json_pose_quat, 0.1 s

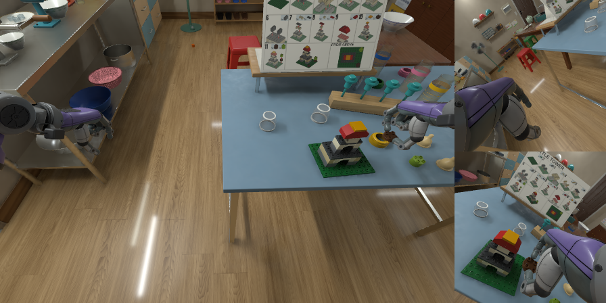R 512 -410 900, 2 3 -100, 100 2 2, 15, tips 17 25 107, 17 67 108, 6 45 64, -10 43 56. L 531 339 859, 0 0 -100, -97 26 0, 27, tips 14 -18 124, 15 -76 125, 7 -43 74, -10 -41 66. Base. Head 0 52. Camera 170 0 1279, 62 0 -79, 0 -100 0
{"right": {"position": [0.512, -0.410, 0.900], "rotation": [0.003, -0.700, -0.714, -0.017], "gripper": 0.015, "thumb": [0.017, 0.025, 0.107], "index": [0.017, 0.067, 0.108], "middle": [0.006, 0.045, 0.064], "ring": [-0.010, 0.043, 0.056]}, "left": {"position": [0.531, 0.339, 0.859], "rotation": [0.000, 0.608, -0.794, 0.003], "gripper": 0.027, "thumb": [0.014, -0.018, 0.124], "index": [0.015, -0.076, 0.125], "middle": [0.007, -0.043, 0.074], "ring": [-0.010, -0.041, 0.066]}, "base": [0.000, 0.000, 0.000], "head": [-0.001, 0.906]}

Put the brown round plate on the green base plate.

{"right": {"position": [0.512, -0.426, 0.846], "rotation": [0.001, -0.681, -0.732, -0.018], "gripper": 0.000, "thumb": [0.018, 0.039, 0.101], "index": [0.020, 0.053, 0.101], "ring": [-0.010, 0.043, 0.057]}, "left": {"rotation": [0.000, 0.608, -0.794, 0.002], "thumb": [0.014, -0.017, 0.124], "ring": [-0.010, -0.041, 0.065]}}
